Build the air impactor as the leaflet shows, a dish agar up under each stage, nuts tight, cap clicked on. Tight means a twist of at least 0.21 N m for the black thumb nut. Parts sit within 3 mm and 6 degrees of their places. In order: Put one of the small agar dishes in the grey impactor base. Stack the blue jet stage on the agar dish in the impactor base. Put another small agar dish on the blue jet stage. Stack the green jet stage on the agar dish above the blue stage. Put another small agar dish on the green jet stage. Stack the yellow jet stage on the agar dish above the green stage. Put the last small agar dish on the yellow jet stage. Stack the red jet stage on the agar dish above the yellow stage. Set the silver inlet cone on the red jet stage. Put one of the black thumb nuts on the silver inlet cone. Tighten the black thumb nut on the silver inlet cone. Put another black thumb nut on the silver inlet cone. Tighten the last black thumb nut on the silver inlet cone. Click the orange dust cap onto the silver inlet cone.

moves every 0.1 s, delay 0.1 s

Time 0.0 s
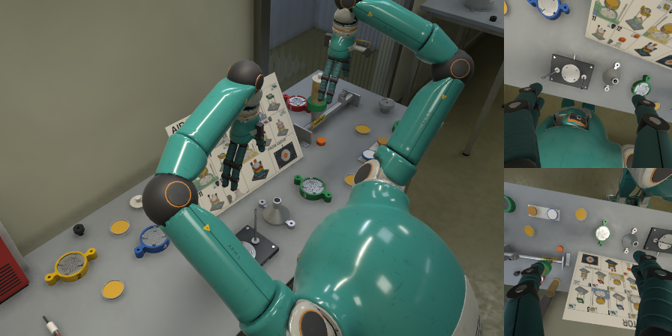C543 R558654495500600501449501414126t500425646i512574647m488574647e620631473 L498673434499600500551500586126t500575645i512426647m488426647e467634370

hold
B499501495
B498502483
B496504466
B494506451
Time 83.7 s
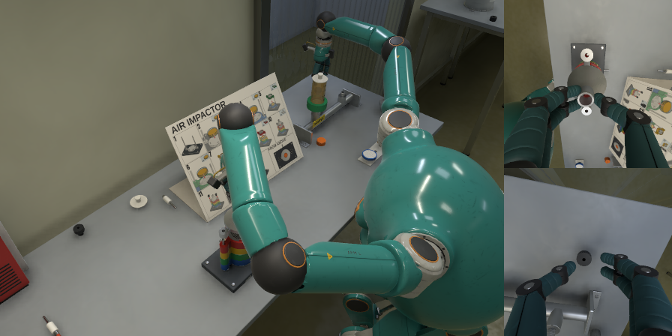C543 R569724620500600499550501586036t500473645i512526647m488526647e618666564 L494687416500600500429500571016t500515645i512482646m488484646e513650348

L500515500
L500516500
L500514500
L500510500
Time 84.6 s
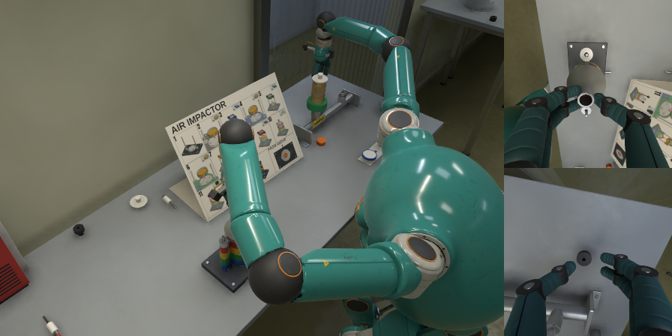C543 R569724620500600499550501586036t500473645i512526647m488526647e618666564 L494695416500600501429500571016t500515645i512482646m488484646e511654345

R501521493
R501519498t500504500i500495500m500496500
R500513500t500505500m500495500
R500506500i500494500m500495500
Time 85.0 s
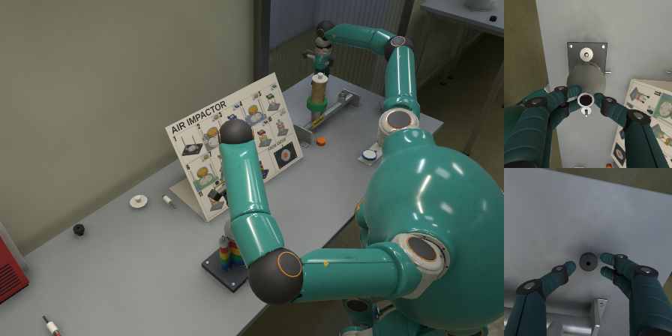C543 R569732617500600500550500586034t500474645i512525647m488526647e620666563 L494695416500600501429500571015t500515645i512482646m488484646e511654345

Rt500505500i500494500m500495500
Rt500504500i500494500m500495500
Rt500505500i500494500m500495500
Rt500499500i500500499m500495500
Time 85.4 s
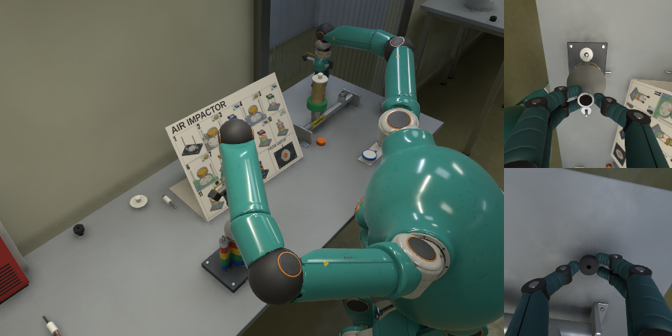C543 R569734617500600500550501586023t500480646i512519647m488519647e620667563 L494695416500600501429500571015t500515645i512482646m488484646e511654345

Rt500502499i500497499m500499499
Rt500506498i500495498m500497499
Rt500508497i500494498m500497498
hold
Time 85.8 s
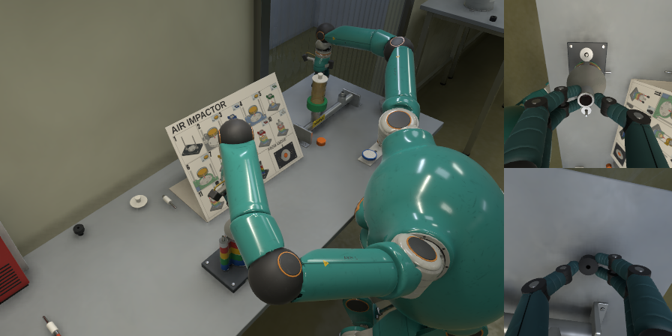C543 R569734617500600500550501586021t500479646i512518647m488518647e620667563 L494695416500600501429500571015t500515645i512482646m488484646e511654345

Rm500496499
Rt500506498i500494498
Lt500490496i500510497m500508497
R500498500 Lt500496499i500503499m500503499
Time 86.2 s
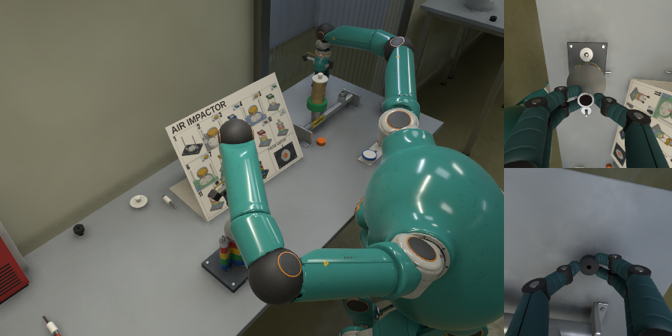C543 R569734617500600500550501586020t500481645i512518647m488518647e620667563 L494695416500600501429500571015t500515645i512482646m488484646e511654345

R500496500 Lt500501500i500499500m500499500
R500490500 Lt500502500i500498500m500498500
R499482500 L500501500t500503500i500497500m500497500
R499469500501500499500 L500500500t500504500i500496500m500496500
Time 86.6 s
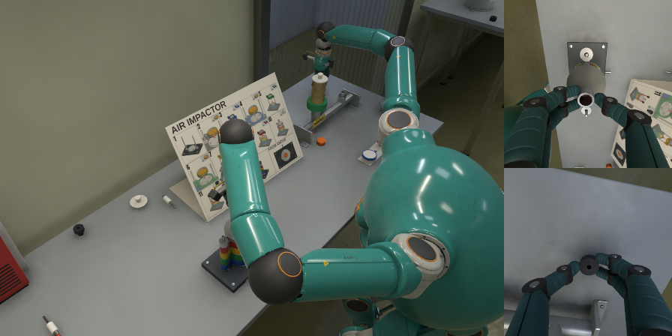C543 R569732617500600500550501586020t500481645i512518647m488518647e620666563 L494695416500600501429500571019t500517645i512481646m488482646e511654345

R500459500 L500498500
R500456500500499500500 L500492499t500504500i500499500e503493501
R500458500t500507498i500493498m500495498 L500486500m500498500
R500467500i500492498m500494498 L500479500t500502500
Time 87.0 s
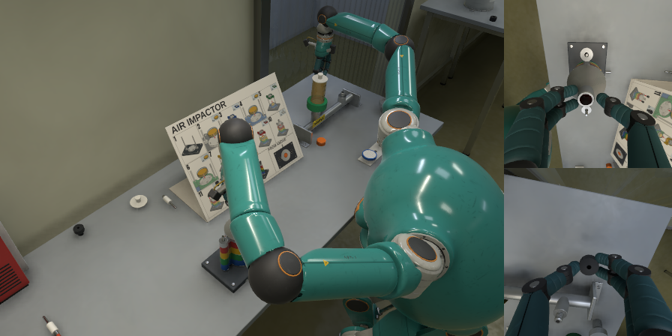C543 R569716617500600500550500587020t500481645i512518647m488518647e620665563 L494694415500600500430500571027t500522645i512477646m488479646e512653346

R500479500t500508498 L501475500
R499490500t500507498i500493498m500495498 L501477500
Rt500506498i500494498m500496499 L500484500i500499500
L500492500
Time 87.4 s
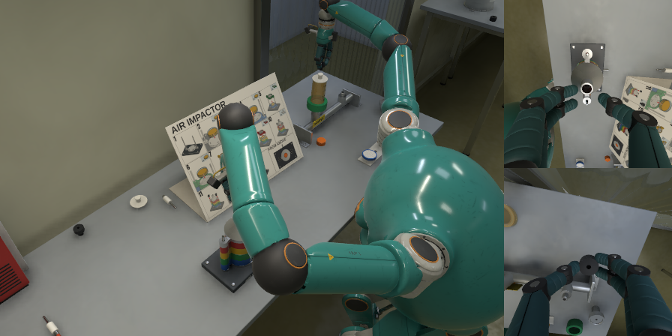C543 R569705617500600500550500587020t500480645i512518647m488517646e618665563 L494685415500600501429500571029t500524645i512478646m488477646e513649347

hold
hold
hold
B500502498
B501505493
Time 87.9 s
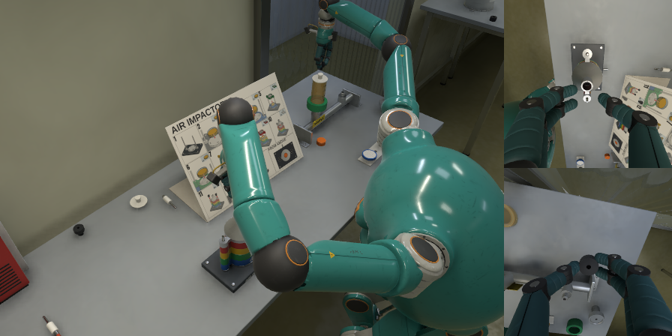C543 R569705617500600500550500587020t500480645i512518647m488517646e617665563 L494683415500600500429500571030t500524645i512477646m488477646e513648348

B501509488
B501512484
B501515480
L500500500 B502518475
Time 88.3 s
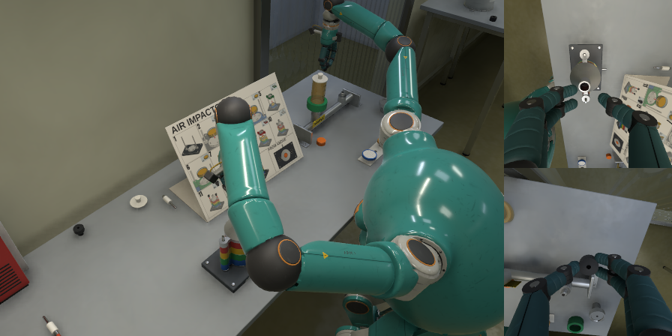C543 R575706614500600500553500585020t500480645i512518647m488517646e623665558 L493683416500600500432500574030t500524645i512477646m488477646e508648348

B503522470
B503525466
B503527463
B504529460
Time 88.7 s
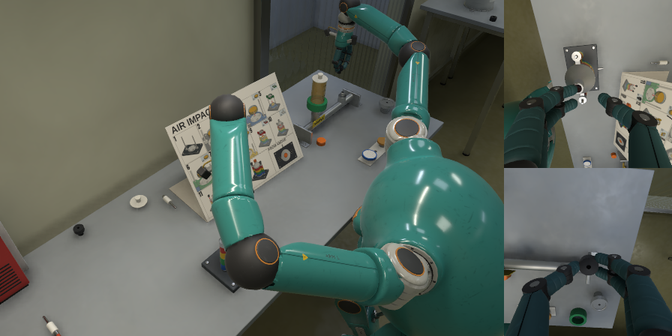C543 R588706609500600500560500580020t500480645i512518647m488517646e630665550 L489683418500600500438500579030t500524645i512477646m488477646e500648349

B504531457
B504533455
B505535453
B505536450
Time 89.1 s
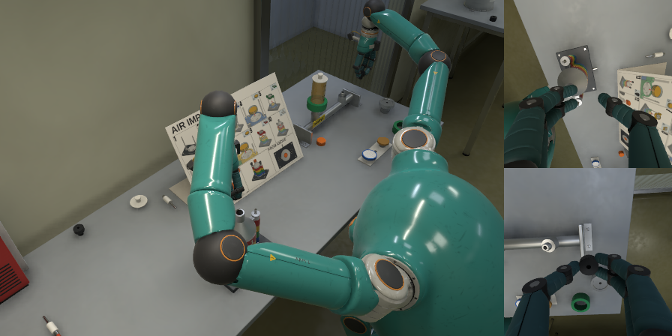C543 R607706598500600500570500572020t500480645i512518647m488517646e641665534 L485683422500600500449500586030t500524645i512477646m488477646e487648352

B505537448
B505538448
B505539448
B505539447
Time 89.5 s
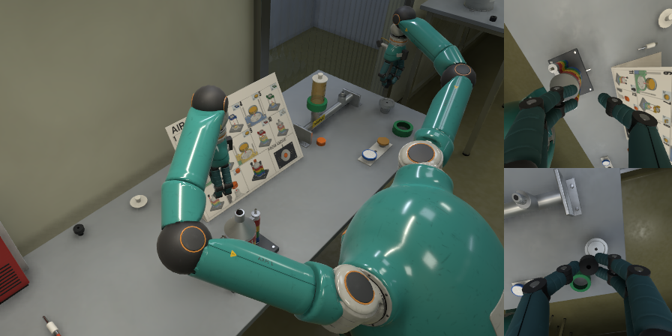C543 R631706580500600500581500558020t500480645i512518647m488517646e654665508 L480683427500600500465500594030t500524645i512477646m488477646e467648359

B505538447
B505537448
B505537450
B505536451
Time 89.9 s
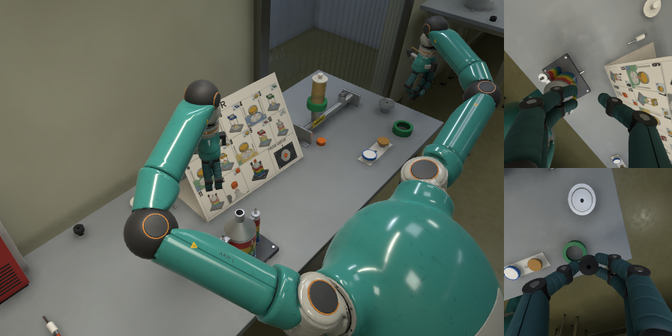C543 R647705562500600500589500546020t500480645i512518647m488517646e659665491 L476683432500600500478500598030t500524645i512477646m488477646e456648365

B505534453
B505532455
B504531458
B503528461
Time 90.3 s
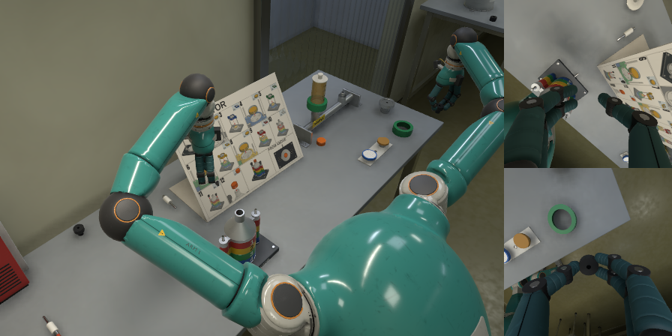C543 R661705542500600500594500533020t500480645i512518647m488517646e663665469 L473683438500600500493500600030t500524645i512477646m488477646e443648375

B503526465
B503523469
B502520473
B502517477
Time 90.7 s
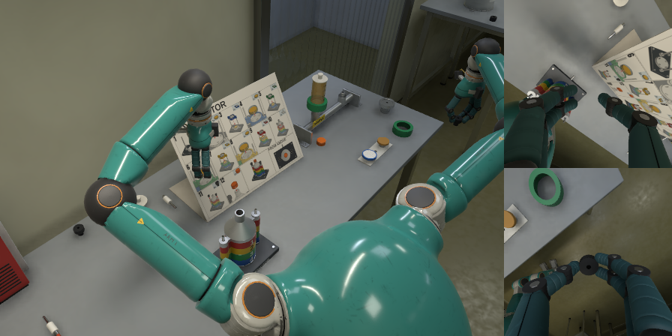C543 R670705525500600500597500523020t500480645i512518647m488517646e663665453 L471683443500600500504500600030t500524645i512477646m488477646e435648383

B501514481
B501510485
B501507490
hold
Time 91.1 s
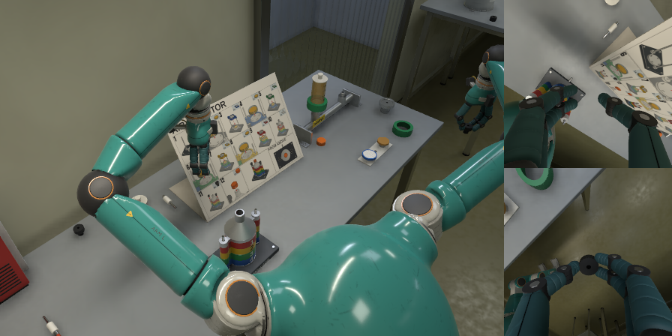C543 R673705515500600500599500517020t500480645i512518647m488517646e663665444 L470683445500600500510500600030t500524645i512477646m488477646e431648388

hold
hold
hold
hold
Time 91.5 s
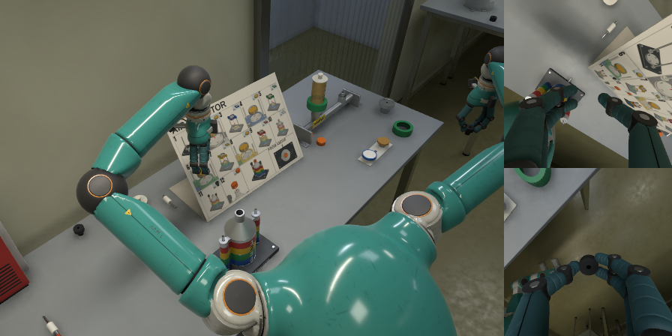C543 R674706515500600500599500516020t500480645i512518647m488517646e663665443 L471683446500600500510500599030t500524645i512477646m488477646e430648388

R498499499 L499501499
R490499495 L498504492500497500500
R479497489 L493507485500493500500t500504500i500497500m500497500
R464494481 L474511484500484500500
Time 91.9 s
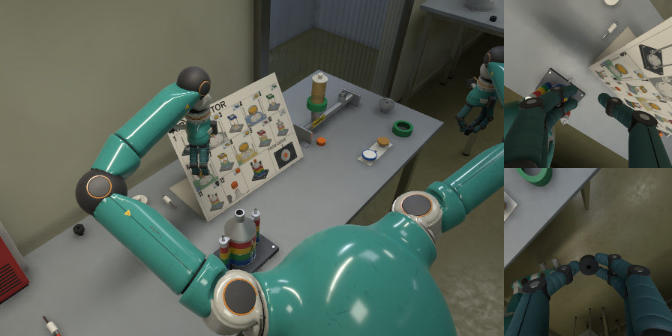C543 R672705514500600500599500516020t500480645i512518647m488517646e663664442 L470684444500600500509500600030t500524645i512477646m488477646e429648387

R452493475 L453515487500475500500
R445492471 L441518489499471500500t500501500
R442492470t500508497m500495498e506501487 L437520490499469500500
R441492469499500501500t500509497i500493498e503503494 L438523490500469500500
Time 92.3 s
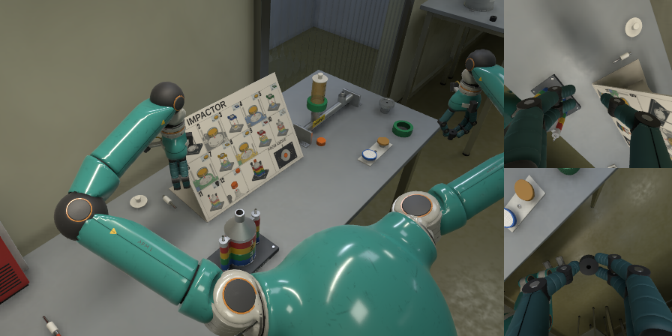C543 R653703504501600501599499516020t500480645i512518647m488517646e667663433 L453690438500600500476500597036t500527645i512474646m488474646e421653375

R441492469m500494498e500501500 L440526490500470501500
R441492469e498500505 L441527490500471501500
R441491470e495499512 L441527490500471501500
R441492470e492499519 L441529489500470501500
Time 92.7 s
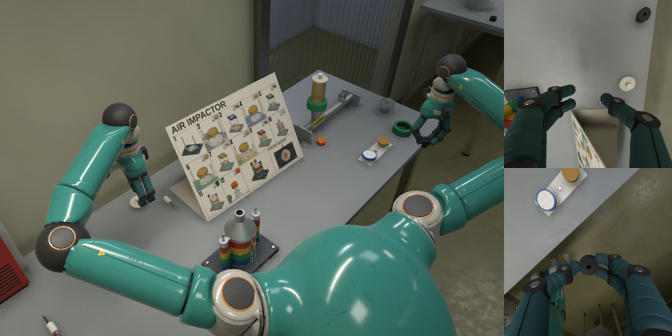C543 R628699491501600501599499516020t500481645i512518647m488517646e667663432 L427700434500600500435500576036t500527645i512474646m488474646e416659363

R440492470e488499526 L441528490500470501500
R440492470 L441528492500472500500
R441492470 L442528495500474500500
R440491470 L446527505500480501500
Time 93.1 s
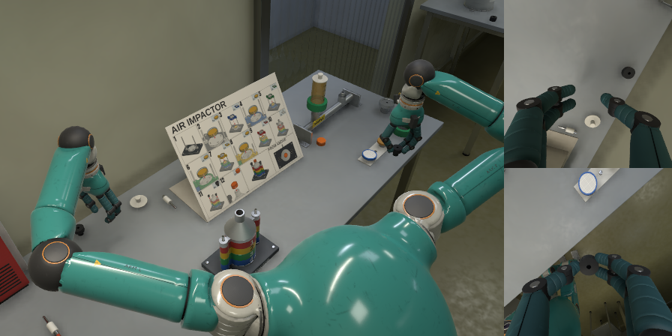C543 R602696478501600501599499516020t500481645i512518647m488517646e662663442 L401713429501600500409501541036t500527645i512474646m488474646e414664358

R440491470 L453525514500487502500e501509530
R441492470e452492546 L467519517500494501500e504507530
R441492470e444488542 L480512515
R441491469499500500500e437487538 L491506509
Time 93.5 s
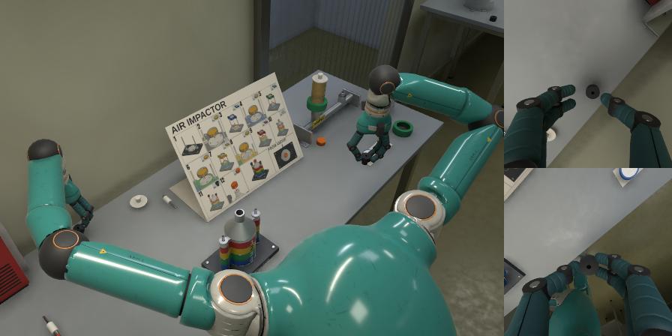C543 R576692465500600501599500516020t500481645i512518647m488517646e646661462 L381723433501600500402501520036t500527645i512474646m488474646e414668368

R441491469e433485530 L498501504501500501500
R441492470e432484521 L500500501
R442492470e432481511
R442492470
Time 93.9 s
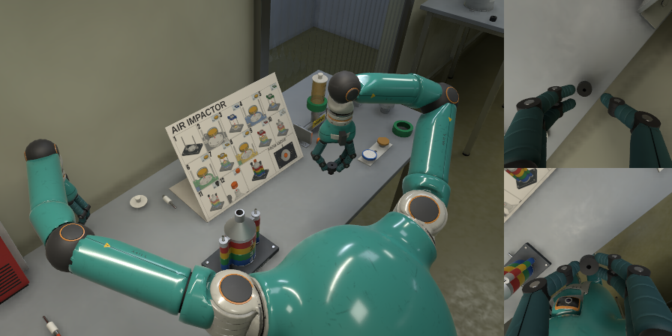C543 R550688451501600500599499516020t500481645i512518647m488517646e616654476 L378725436500600500402500520036t500527645i512474646m488474646e415669371

R442492470
R442493470
R442493470
R444495471e443487479
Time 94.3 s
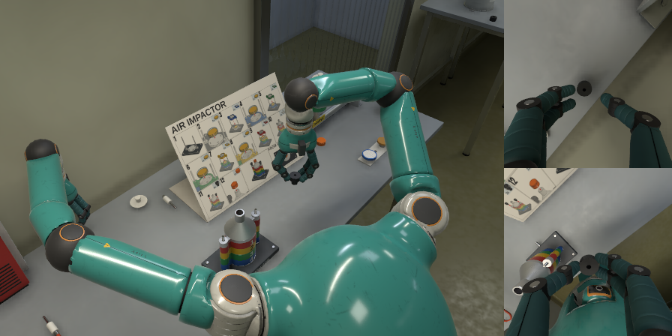C543 R525685438501600500599499516020t500481645i512518647m488517646e586647475 L378725436500600500402500520036t500527645i512474646m488474646e415669371

R450499474
R467508483
R484515493
R495511499t500507498m500496499
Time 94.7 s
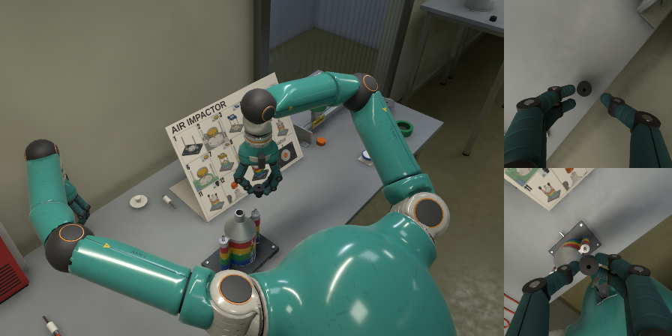C543 R504685427501600500599499516020t500481645i512518647m488517646e565644467 L378725436500600500402500520036t500527645i512474646m488474646e415669371

R500504500t500506498i500494498
hold
Rm500496499
hold
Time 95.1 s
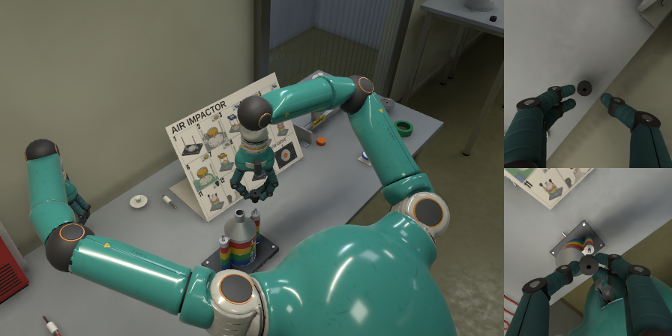C543 R503688427500600500599500516020t500481645i512518647m488517646e564645467 L378725436500600500402500520036t500527645i512474646m488474646e415669371

hold
hold
R500507500
R501514500
R501517501
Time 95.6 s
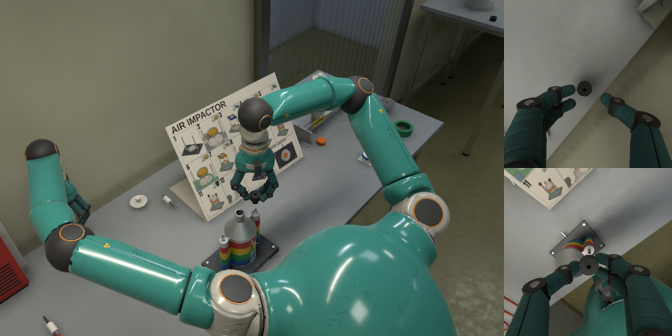C543 R503690427500600500599500516020t500481645i512518647m488517647e564646467 L378725436500600500402500520036t500527645i512474646m488474646e415669371

R501516501
R500514500
R500512499
R500510499
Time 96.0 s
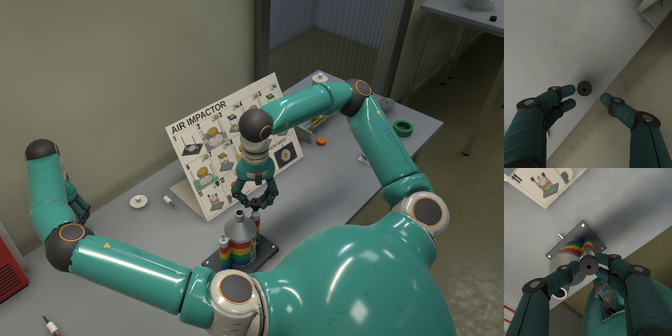C543 R503697427500600500599500516020t500481645i512518647m488517647e564649469 L378725436500600500402500520036t500527645i512474646m488474646e415669371

R500509500
hold
R500502500
Rt500507498i500493498m500495498
Rt500508498i500492498m500494498
